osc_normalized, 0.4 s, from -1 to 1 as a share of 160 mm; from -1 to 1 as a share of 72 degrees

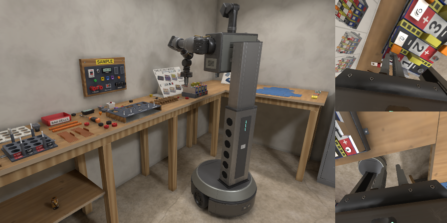R 499 -290 1034, 0 0 -100, 38 -92 0, 27. L 548 60 972, 1 0 -100, -79 -61 0, 9. Base. Camera -1140 1154 1321, 84 -44 -30, -47 -89 0

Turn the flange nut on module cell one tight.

[0.000, 0.000, 0.000, 0.000, 0.000, 0.000, 0.51, -0.002, -0.002, 0.057, 0.000, 0.002, -0.193, 1.00, 0.000, 0.000, 0.000]
